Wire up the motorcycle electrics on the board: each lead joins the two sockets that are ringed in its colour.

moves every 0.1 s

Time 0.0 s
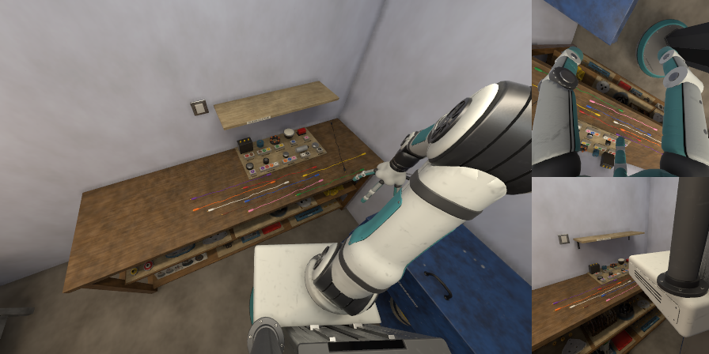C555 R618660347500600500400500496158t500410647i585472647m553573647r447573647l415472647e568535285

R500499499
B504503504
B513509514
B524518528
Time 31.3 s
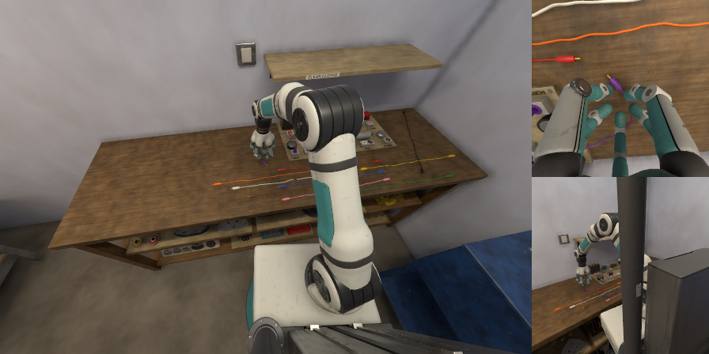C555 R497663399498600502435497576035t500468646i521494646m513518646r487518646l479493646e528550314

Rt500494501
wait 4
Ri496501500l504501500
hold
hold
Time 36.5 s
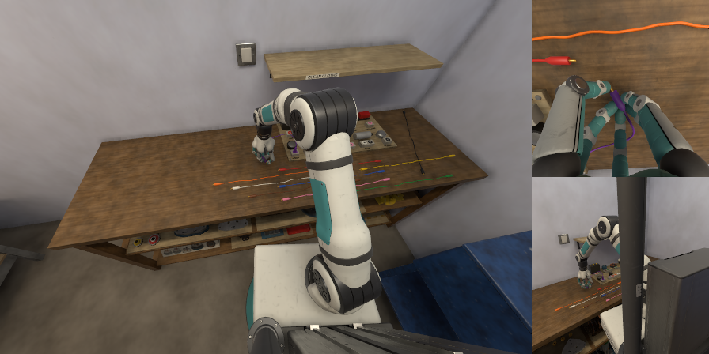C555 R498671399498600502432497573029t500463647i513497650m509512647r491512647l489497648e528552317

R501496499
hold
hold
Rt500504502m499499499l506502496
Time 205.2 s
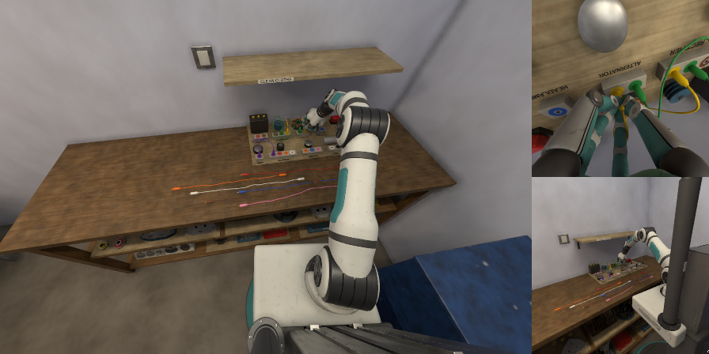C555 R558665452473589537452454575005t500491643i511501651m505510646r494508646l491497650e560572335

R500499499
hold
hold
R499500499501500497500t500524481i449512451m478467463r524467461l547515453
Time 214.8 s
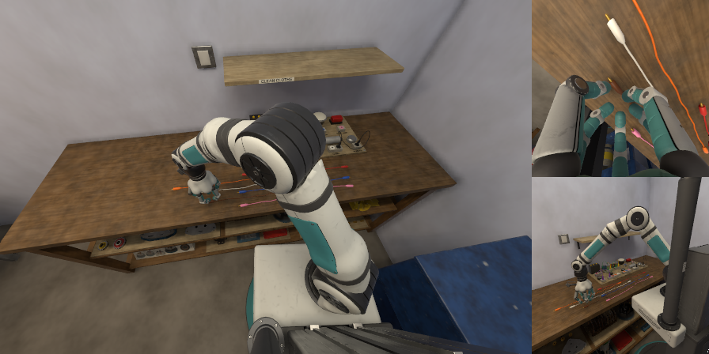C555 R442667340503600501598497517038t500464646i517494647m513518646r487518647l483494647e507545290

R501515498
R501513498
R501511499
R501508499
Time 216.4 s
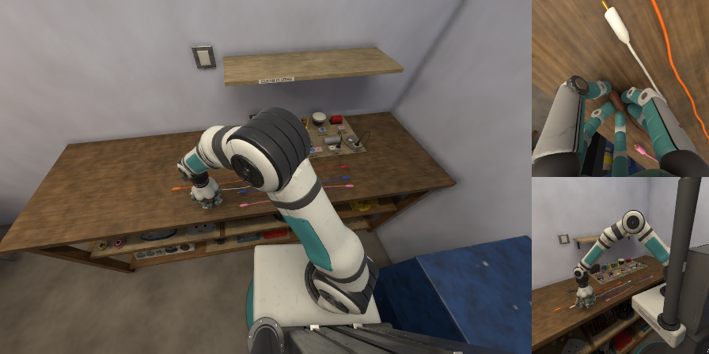C555 R442677339502600501598498517035t500464646i516495647m512517646r488517647l484495647e504548293

Rt500499500i497501500m498497500r502497500l503501500
Ri497501500m498497500r502497500l503501500
Rt500499499i497501500m498497500r502497500l503501500
Rt500499499i497501500m498497500r502497500l503501500
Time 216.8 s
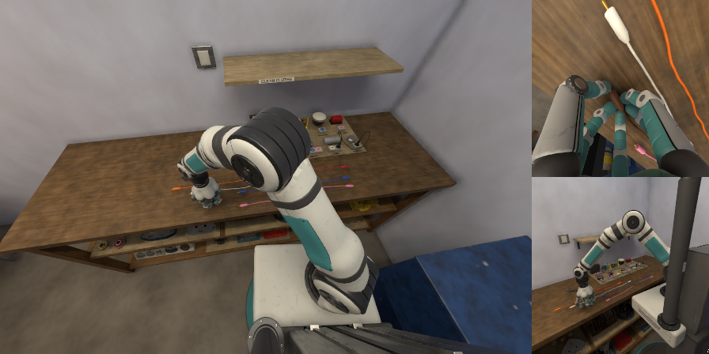C555 R442677339502600501598498517030t500463646i513496647m509513647r490513647l487496647e504548293

Rt500500499i497502500l503502500
Rt500501499i497502500l503502500
Rt500502500
Rt500502501i496501500l504501500
Ri496500499
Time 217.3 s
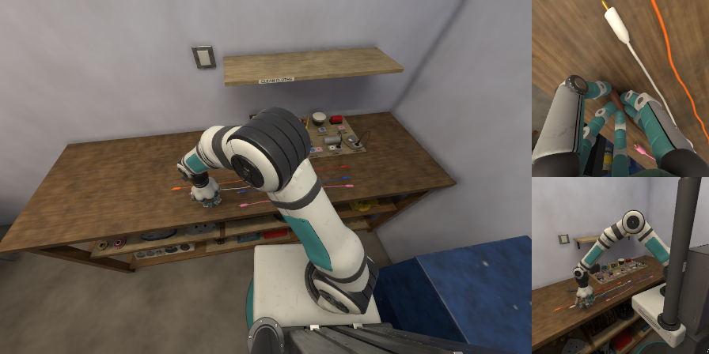C555 R442677340502600501598498517027t500465646i512497649m508512647r491512647l488497649e503548293

Rt500502502i494500499l505500499
hold
R501497499
R501494499t500497499i497500498l503500498
R501491500t500495499i498499499l504500498
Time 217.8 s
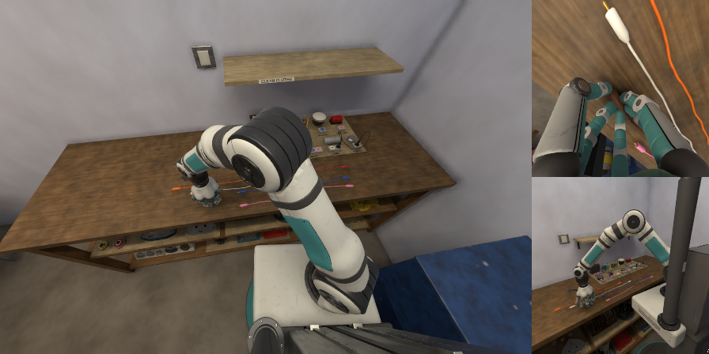C555 R442676339502600501598498517027t500466647i512497650m508512647r491512647l488497650e504548292

R501488500t500497499l505500498
R501486499i496499498l507500496
R501486499t500501500i495499498l509501496
R501491499
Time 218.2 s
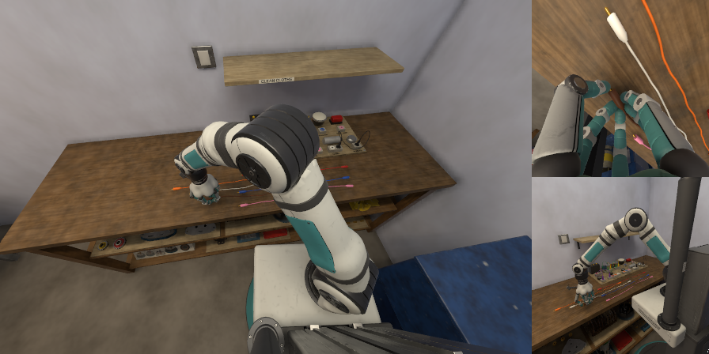C555 R442671339502600501598498517029t500462646i513496650m509512647r491512647l489496649e506546291

R501496499
hold
hold
hold
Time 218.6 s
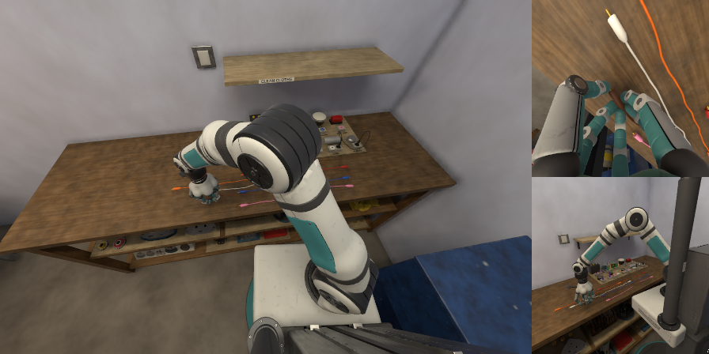C555 R442670339502600501598498517028t500463647i513496650m509512647r491512647l489496649e506546291

Rt500505502l502501498
Rt500504502l502502498
Rt500504502m498499499l503502498
Rt500504502m499499500l506503497
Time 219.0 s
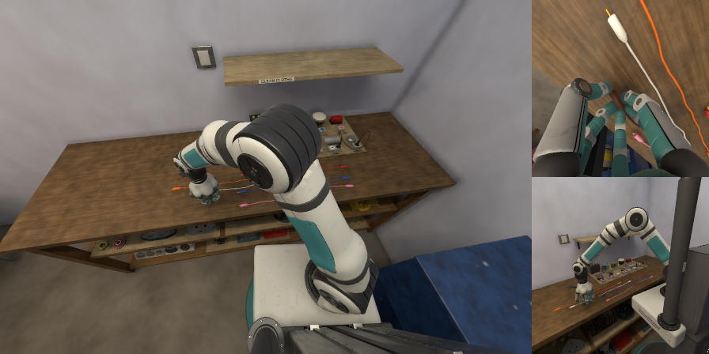C555 R442670339502600501598498517026t500466649i512496650m508512647r491512647l488497649e506546291

Rt500504502l508502496
Rt500504501
Rt500507500l509500496
hold
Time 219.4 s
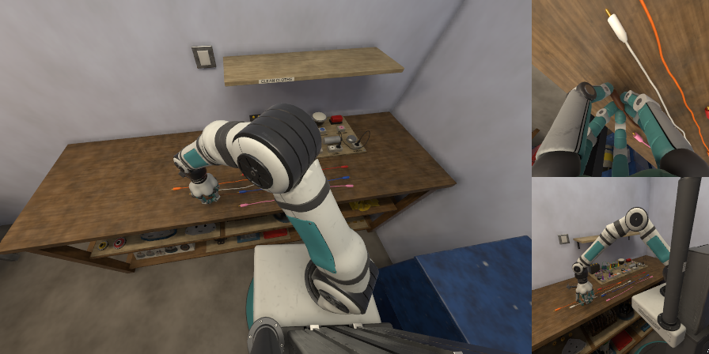C555 R442670339502600501598498517024t500469651i512496650m508512647r491512647l489498648e506546291

hold
hold
Rt500515494m500500499l505499498
Rt500516494l506499497
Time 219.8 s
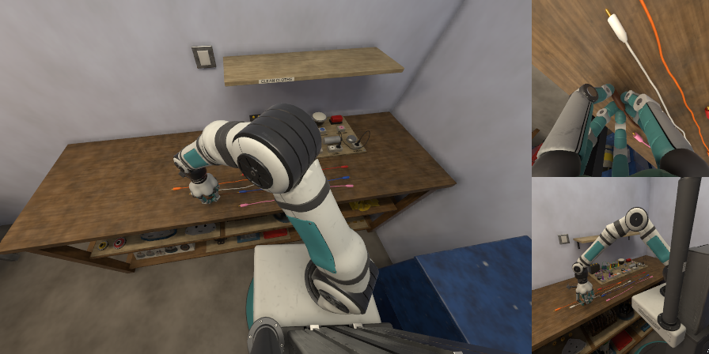C555 R442670339502600501598498517021t500474650i513496650m508512647r492512647l489498648e506546291

Rt500516493l507498497
Rt500513493
Rt500509494l509497496
Rt500504496l510497496
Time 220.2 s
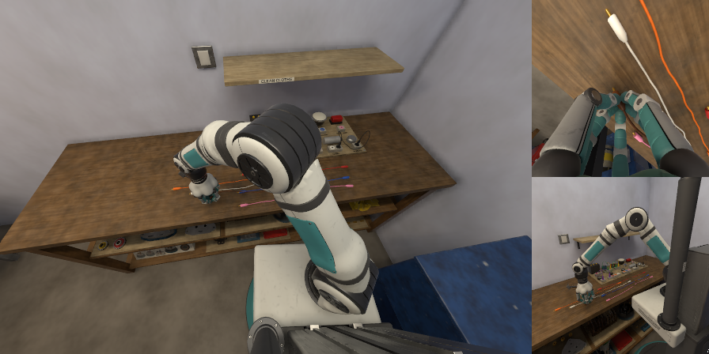C555 R442670339502600501598498517012t500488644i513496650m509512647r492512647l489497648e506546291

hold
hold
Rt500492505m499499500l502501498
Rt500490506m499498500l501502499
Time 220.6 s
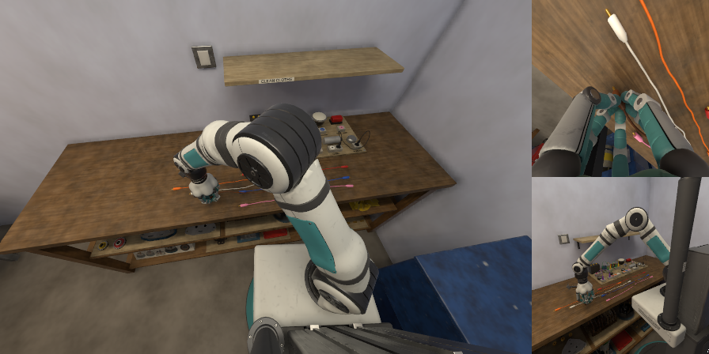C555 R442670339502600501598498517013t500487643i514496650m509512647r491512647l490496649e506546291

Rt500488506l501503499
Rt500491504m500499500l504503498
Rt500500499l506503497
Rt500505498m500500499l508502496
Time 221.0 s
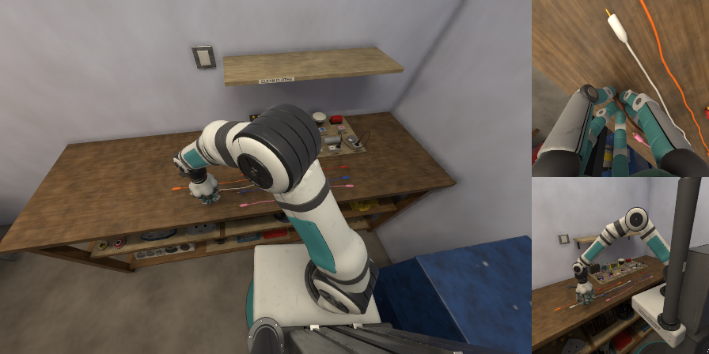C555 R442670339502600501598498517020t500475650i512495650m509511647r491512647l488498649e506546291

hold
hold
hold
R501497500t500505499i494503497r502496500l505500498
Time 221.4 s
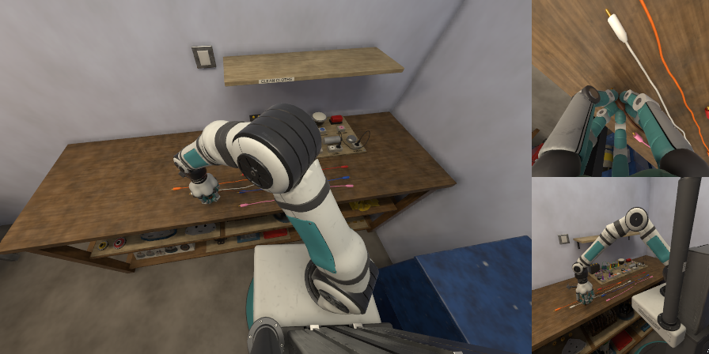C555 R442670339502600501598498517016t500481647i512495650m509512646r492512647l489498649e506546291

R501494500t500506499r503495500
R501491499t500506499r504495499
R501489499t500500499r505493500
R501487499t500506496i484505491m495493495r506490493l514504492
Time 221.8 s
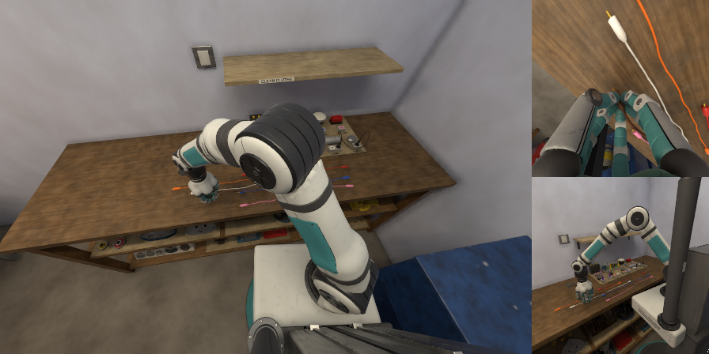C555 R442667339502600501598497517012t500485647i513496650m509512646r493510649l489497649e507545290

R500485500t500513492i475508483m489485489r512483485l523507484
R501485499t500518490i467510476m485480484r515477478l530510478
R501486499t500516491m487482486
R501491499i468509476m487483486r514478481l529509478
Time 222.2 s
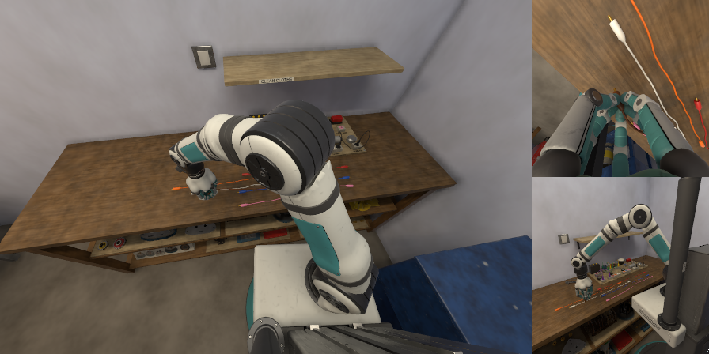C555 R442662339502600501598498517007t500487645i511497649m507509645r495509647l490498648e510543288

Rt500514491i469509477l528509479
hold
hold
hold
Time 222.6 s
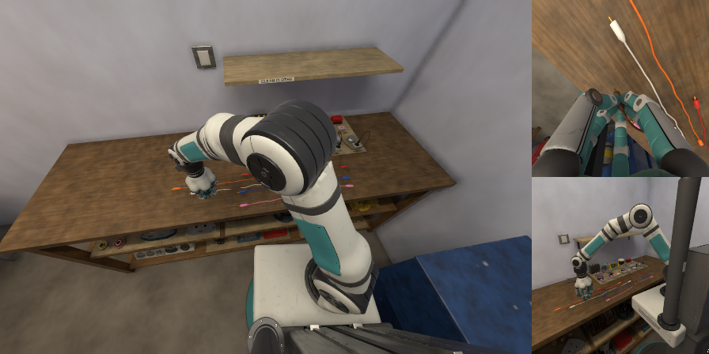C555 R442661339502600501598498517007t500488645i511497649m507509645r495509647l490498648e510543288

hold
hold
R502486502501498501500t500513492i469508478m488484488r513479482l527508480
R506475506502497502500t500511493i471507480m489486489r512480484l526508482
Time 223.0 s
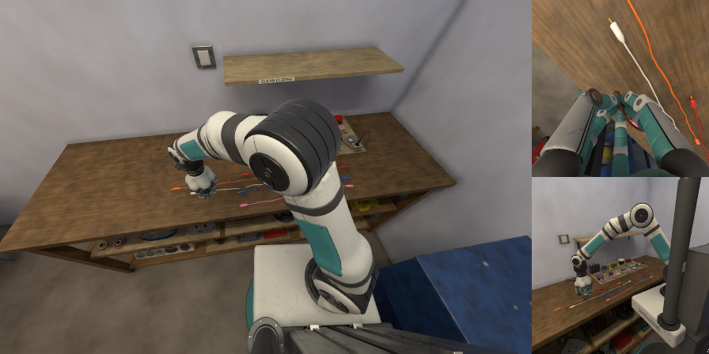C555 R442659340502600501598498518007t500488645i511497649m507509645r495509647l490498648e511542288

R517473517504495503500t500510494i472506481m490487490r511481485l524508483
R527480529505491503500i473506482m491488491r510482486l523507484
R532487538506488502500t500510495i474506483m491489492r510483487
R534492540507485501500t500509495m492489492r509483487l522507485
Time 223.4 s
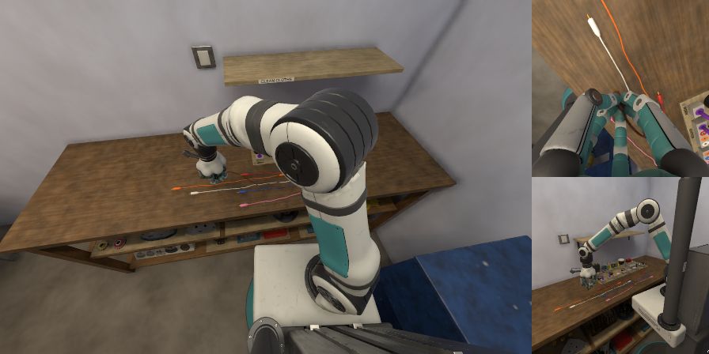C555 R451650352497600508595500530007t500487645i511497649m507509645r495509647l490497648e519538287

R533494538508483500500i475506483m492490492
R530494535508483499500i475506484m492490493r509484488
R528495533508483499500
R527496531509482498500i475505484
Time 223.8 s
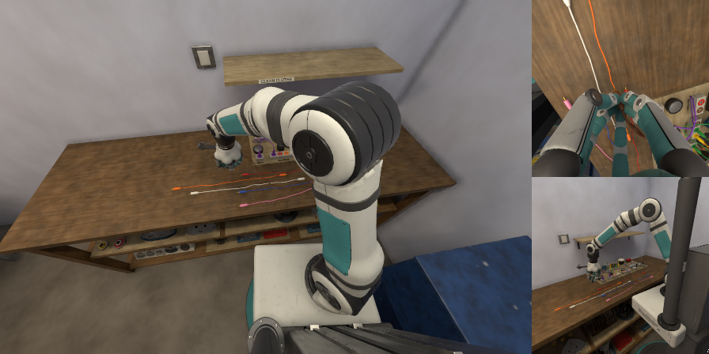C555 R464648368494598518585496553007t500487645i512497649m507509645r495509647l490497648e525537288

R525495529509482497500t500508495r508484488
R524495528508483496500
R524495527508483496500
R524495527508483495500
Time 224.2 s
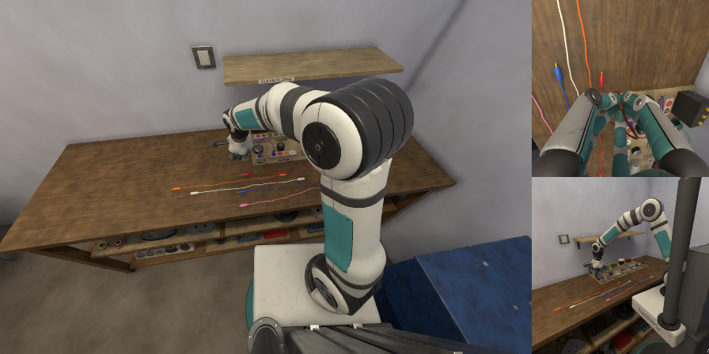C555 R475646383492596529565483574007t500487645i511497649m507509645r494509647l490497648e528536290

R524495527508483495500
R523496528508483494500t500508496m493491494r508484489l521507486
R524497528508484493500
R525498529508484493500
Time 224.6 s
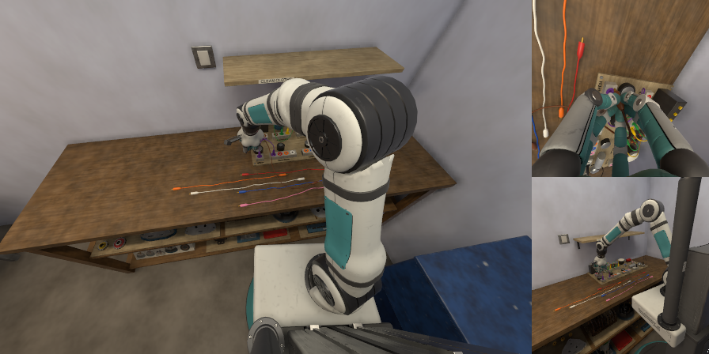C555 R485645396493592537542469585007t500487645i511497649m507509645r494509647l490497648e530537293

R527500531508484493500
R528502533508484492500
R530505536507485491500
R532507538507487490500t500510494i477507485m492489491r510485488l521506486
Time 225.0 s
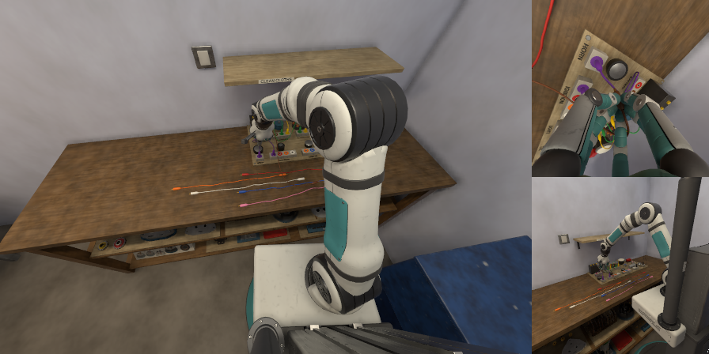C555 R497647411494589545518456588007t500487645i511497649m507509645r494509647l490497648e532539299

R534507540506490492500
R534508541505493494500
R532510542
R528512541501499499500
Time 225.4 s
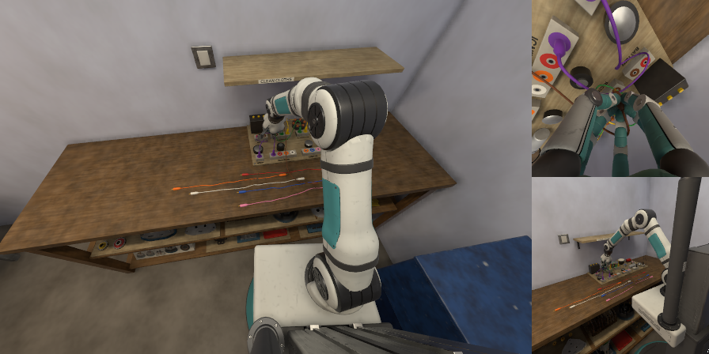C555 R510652430496587549506451587007t500487645i512497649m507509644r495509647l490497648e534546311

R520514537
R512515531
R505514524
R503511518
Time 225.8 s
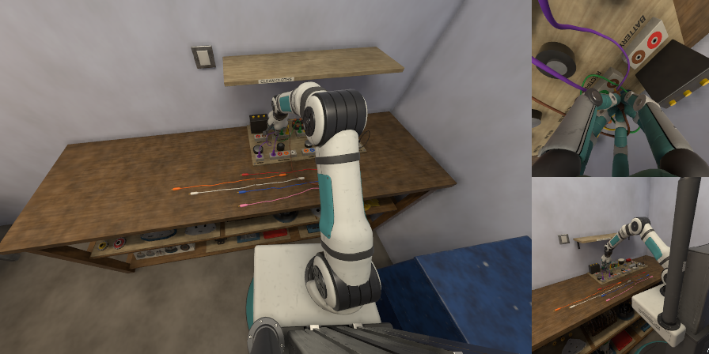C555 R514658441496587549506451587007t500487645i512497649m507509644r495509647l490497648e535555322

R502506510
R501501503501500500500
hold
R500498499501500500500
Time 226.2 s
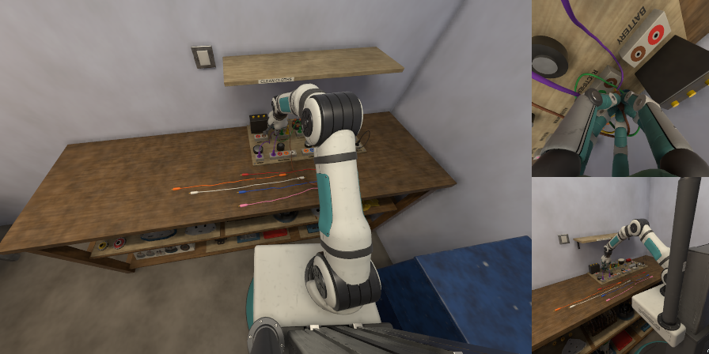C555 R514659444496587550506450587007t500487645i512497649m507509644r495509647l490497648e535558324

R501499499
hold
hold
R504500497t500511494i475507483m490487491r511483487l523507485
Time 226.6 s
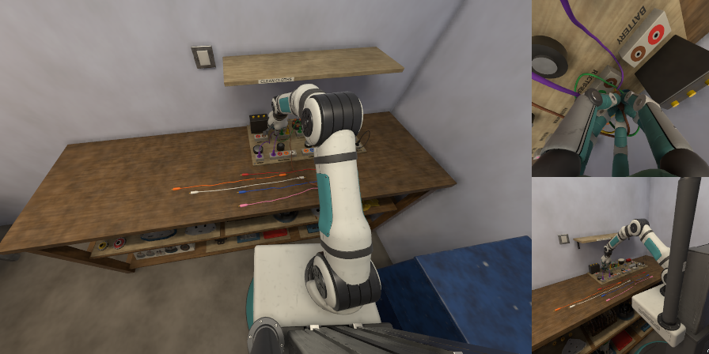C555 R515659444496586550506450586007t500487645i512497649m507509644r495509647l490497648e535558324

R507502496t500512493i473508482m489486490r512482486l525507483
R507504496i473508481m489486489r512482485
R505505496
R503505497
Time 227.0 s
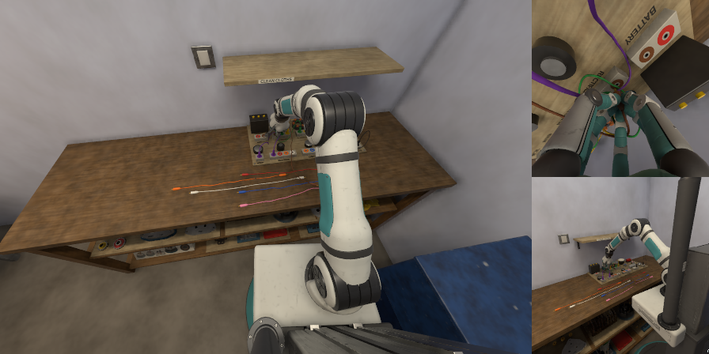C555 R517662443496586550506450586007t500487645i511497649m507509645r495509647l490497648e536557324

R501504498
R497502499
R493500498
R490499497
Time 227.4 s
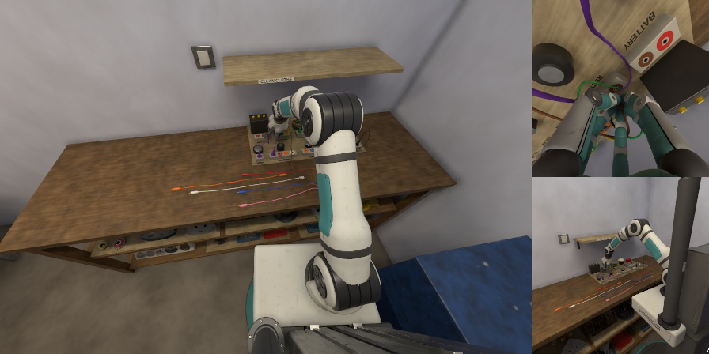C555 R515663443496586550506450586007t500487645i511497649m507509645r495509647l490497648e535558324

R489499497
R489498497
R489499497
R489500497
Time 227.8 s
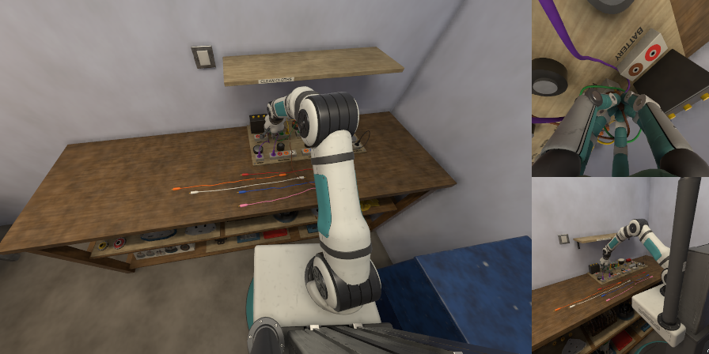C555 R509663442496586550506450586007t500487645i511497649m507509645r495509647l490497648e533558324

R491501498
R494502498
R497503498
R499499498
